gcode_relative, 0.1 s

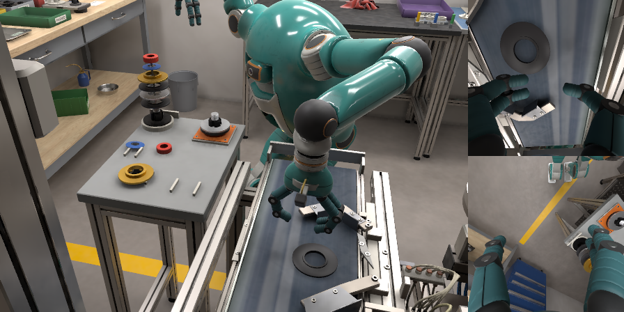R 317 -194 272, 0 0 -100, 0 100 0, 126, tips 0 -75 146, 12 74 147, -12 74 147. L 417 616 47, -1 -1 -100, 64 -77 0, 48, tips 0 33 130, 12 -32 131, -12 -32 130. Base. Camera 831 1094 597, -40 -74 -53, -88 47 0

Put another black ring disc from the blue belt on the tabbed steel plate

T2 G91 G1 X1.3 Y14.8 Z-1.5 A-0.2 B0.1 C0.9 S48.5
